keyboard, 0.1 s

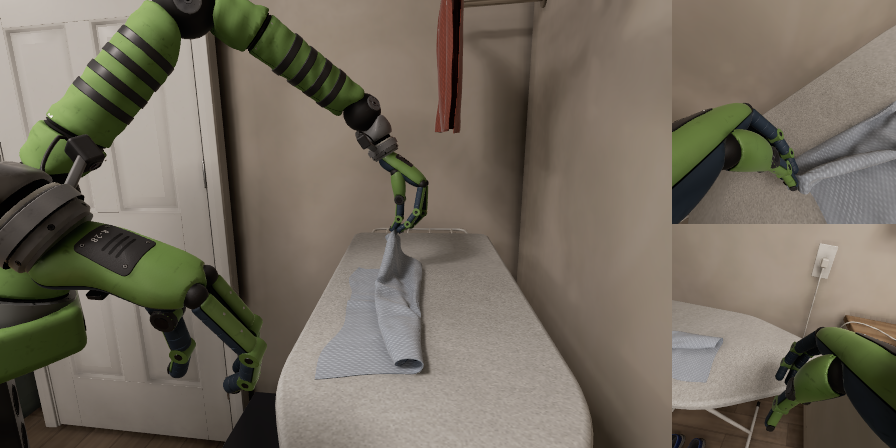R -121 197 327, 14 93 35, 95 -3 -31, 45, tips 14 11 146, 23 71 144, 6 71 144. L 127 214 875, -12 99 3, -97 -13 22, 0, tips 15 -29 147, 23 -43 144, 6 -43 143. Camera 1195, -1 23 97, 100 4 0

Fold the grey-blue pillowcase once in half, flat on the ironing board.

R> x1 L> d21 f3 s3 l1
